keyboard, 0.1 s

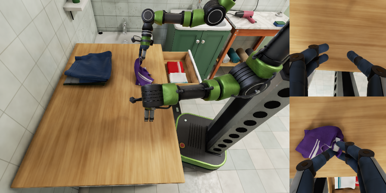R 0 596 792, -17 99 -1, -7 -1 100, 0, tips 0 -10 145, 12 4 146, -12 4 146. L 37 612 383, 0 100 0, -1 0 100, 36, tips 0 27 146, 12 -26 147, -12 -26 147. Base. Camera 1564, 3 78 62, 100 -3 0

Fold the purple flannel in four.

R> f4 w7 q1
